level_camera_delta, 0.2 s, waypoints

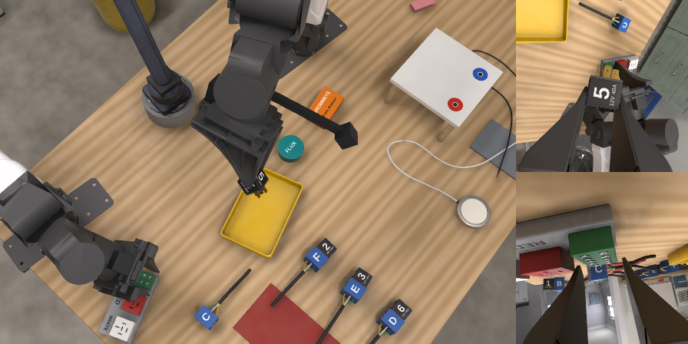R -174 890 144, 70 67 -24, 33 0 94, 38. L 2 668 252, -28 87 -41, -39 -49 -78, 27. Camera 1724, 1 93 36, 100 -1 0

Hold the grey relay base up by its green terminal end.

R495505502499501499499 L500500500500500500491
